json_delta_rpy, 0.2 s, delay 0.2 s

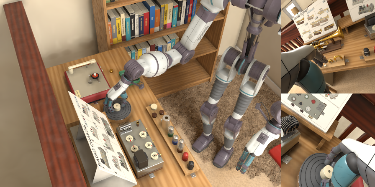R 657 -368 54, 0 -1 -100, 92 -39 0, 42, tips 22 27 153, 33 89 154, 9 89 154. L 556 356 212, 0 0 -100, -100 0 0, 119, tips 21 14 152, 30 -130 154, 6 -130 154. Base. Camera 1369 478 1404, -48 -45 -75, -68 73 0

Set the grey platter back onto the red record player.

{"right": {"grip": 0.30, "thumb": {"thumb_x": -0.2, "thumb_y": 4.6, "thumb_z": -0.4}, "index": {"index_x": 0.2, "index_y": -2.9, "index_z": -0.5}, "middle": {"middle_x": 0.0, "middle_y": -3.7, "middle_z": -0.1}}}
